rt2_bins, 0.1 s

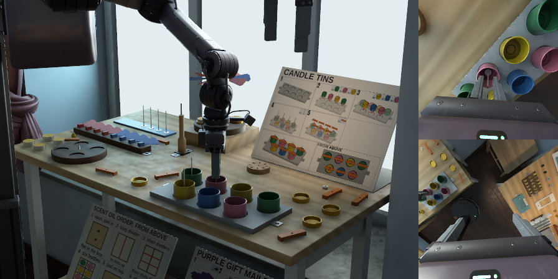R 393 -474 494, 0 0 -100, 0 -100 0, 110. L 445 25 67, 0 0 -100, -39 -92 0, 20. Base. Camera -74 -1450 665, 31 90 -31, 95 -32 0

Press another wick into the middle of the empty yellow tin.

0 128 128 128 128 128 128 0 128 128 138 128 128 128 209 128 128 128
